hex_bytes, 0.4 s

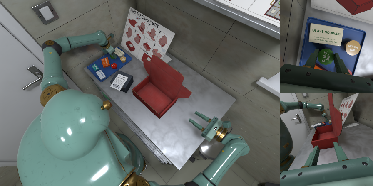R 262 687 203, -69 22 69, 70 -1 71, 45. L -246 781 749, 18 97 18, 69 0 -73, 47. Base. Camera 1670, -4 89 46, 100 4 0

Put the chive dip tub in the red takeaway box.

8008008008008008009758B592D4B6800800800A16800800800
